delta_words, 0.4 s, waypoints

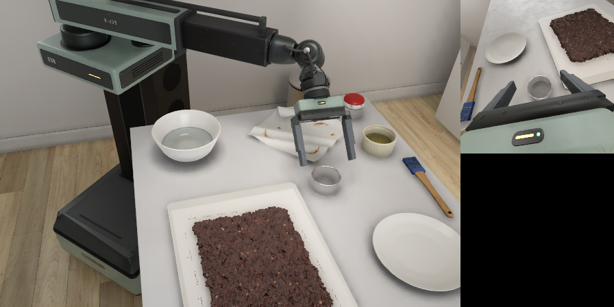R 230 648 760, 14 66 -74, -98 -1 -19, 110. Camera 1633, 0 64 77, 100 0 0

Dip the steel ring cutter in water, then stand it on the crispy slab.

R right 3 down 55 near 10 tipaway 11 tipleft 2
